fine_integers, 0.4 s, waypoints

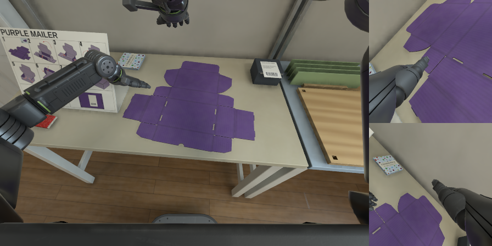R 568 40 1122, 0 0 -100, 100 0 0, 22, tips 47 87 62, 22 118 84, 4 126 89, -15 122 82, -34 104 70. L 584 199 882, -26 -3 -97, -87 44 22, 23, tips 47 -87 62, 22 -117 85, 3 -129 85, -15 -122 82, -33 -104 71. Base. Head 0 55. Camera 127 1 1374, 56 0 -83, 0 -100 0
56839,3970,112241,-22218,-22204,46,2241,4656,8720,6221,2217,11844,8416,400,12599,8936,-1483,12152,8177,-3373,10445,7029,58436,19852,88249,15351,-24599,-1655,2341,4658,-8715,6228,2229,-11725,8546,316,-12906,8548,-1505,-12150,8184,-3339,-10411,7078,0,0,0,29,9685

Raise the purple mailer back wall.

56727,4002,112300,-22210,-22202,39,2255,4734,8751,6235,2204,12027,8145,400,12862,8583,-1502,12122,8167,-3418,10442,7061,58982,19830,86868,15414,-24693,-1637,2391,4656,-8710,6235,2293,-12016,8147,320,-12918,8534,-1511,-12152,8180,-3354,-10461,7063,-7,-14,0,31,9684
